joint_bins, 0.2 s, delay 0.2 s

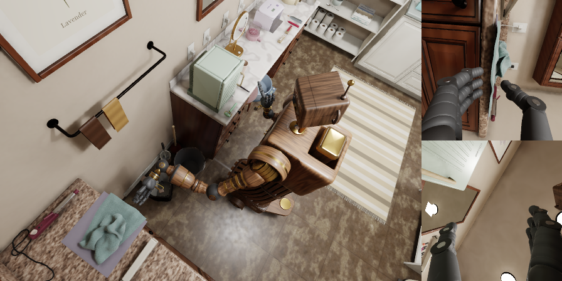R joints -40 16 136 13 58 -47, 314 -254 1057, 44 9 90, -75 58 31, 126, tips 0 -75 145, 23 74 147, 0 74 147, -23 74 147. L joints 23 31 75 -54 -86 -100, 545 715 867, -4 99 -11, -1 11 99, 32, tips 0 26 145, 23 -24 147, 0 -24 147, -23 -24 146. Torso joints 620. Camera 197 712 2105, 16 -40 -90, -82 -56 10

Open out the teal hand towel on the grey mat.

128 128 128 128 128 128 255 128 128 128 128 128 128 128 128 128 128 128 128 131 128 122 127 130 130 58 128 126 127 128 129 128 128 130 128 128 130 128 128
